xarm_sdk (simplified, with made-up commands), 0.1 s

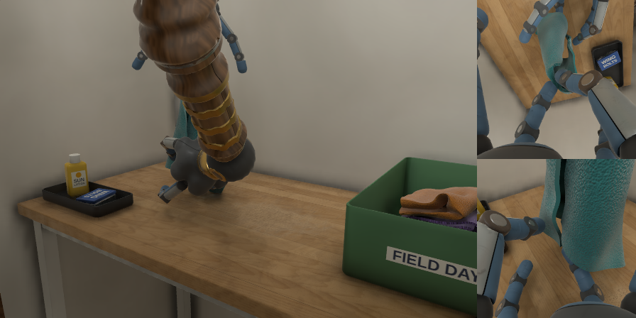R 518 84 96, 55 78 -29, 43 -56 -71, 40, tips 0 -35 179, 139 0 161, 0 25 179, -70 0 179. L 558 92 320, 0 1 -100, -92 -39 -1, 4, tips 0 11 180, 116 0 177, -1 -13 179, -129 0 171. Base. Camera -181 -481 339, 83 50 -25, 52 -86 0
right.set_servo_cartesian([517.8, 84.2, 96.2, -112.6, -40.1, -20.0])
right.set_gripper_position(174)
right.move_thumb(0.0, -34.6, 178.7)
right.move_index(139.4, 0.2, 160.9)
right.move_middle(0.2, 24.9, 179.2)
right.move_ring(-70.2, 0.1, 178.9)
left.set_servo_cartesian([558.4, 91.7, 320.1, -179.7, 0.2, -67.2])
left.set_gripper_position(15)
left.move_thumb(0.0, 10.6, 180.5)
left.move_index(115.7, 0.1, 176.7)
left.move_middle(-1.2, -12.5, 179.5)
left.move_ring(-128.8, 0.2, 171.3)
base.move(0.0, 0.0, 0.0)

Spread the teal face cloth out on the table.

right.set_servo_cartesian([523.4, 93.9, 98.3, -112.7, -40.1, -19.9])
right.set_gripper_position(176)
right.move_thumb(0.0, -34.3, 178.8)
right.move_index(139.5, 0.2, 160.8)
right.move_middle(0.2, 25.5, 179.1)
right.move_ring(-70.0, 0.1, 178.8)
left.set_servo_cartesian([558.6, 91.5, 320.1, -179.7, 0.2, -67.2])
left.set_gripper_position(0)
left.move_thumb(0.0, 0.3, 174.8)
left.move_index(115.2, 0.1, 176.6)
left.move_middle(0.3, -0.1, 172.8)
left.move_ring(-129.0, 0.2, 171.3)
base.move(0.0, 0.2, 0.0)
